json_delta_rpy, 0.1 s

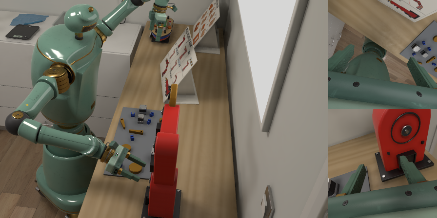R 568 -550 106, 94 -3 -34, -4 -100 0, 70. L 440 176 342, -14 -2 -99, 48 -88 -5, 110. Base. Camera 807 -1513 1128, -14 80 -59, 97 21 6

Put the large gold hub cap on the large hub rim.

{"right": {"position": {"x": -2.7, "y": 10.8, "z": -4.7}, "rotation": {"roll": 0.0, "pitch": 3.9, "yaw": 0.4}}}
